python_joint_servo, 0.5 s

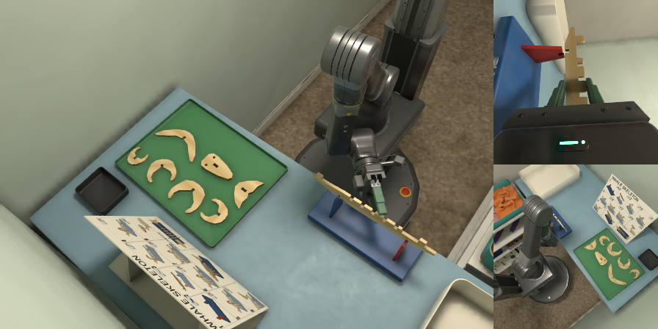R joints -10 45 131 144 87 -88, 409 247 131, 70 72 1, -1 0 100, 39. Torso joints 355. Base. Camera 951 363 1185, -36 -39 -85, -65 75 -7
arm.servo_j([-0.169, 0.783, 2.288, 2.509, 1.521, -1.531])
arm.gripper.move(0.039)
torso.move(0.355)
base.move(0.000, 0.000, 0.000)

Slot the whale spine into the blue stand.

arm.servo_j([-0.173, 0.866, 2.278, 2.513, 1.581, -1.575])
arm.gripper.move(0.027)
